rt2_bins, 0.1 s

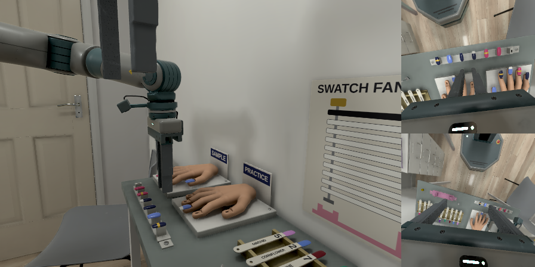R 512 -103 322, 0 0 -100, 0 100 0, 128. L 650 92 69, 1 0 -100, 15 99 0, 23. Camera 426 -408 288, 54 83 -17, 84 -55 0

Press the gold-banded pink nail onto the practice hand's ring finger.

0 128 128 128 128 128 128 0 122 141 125 128 128 128 209
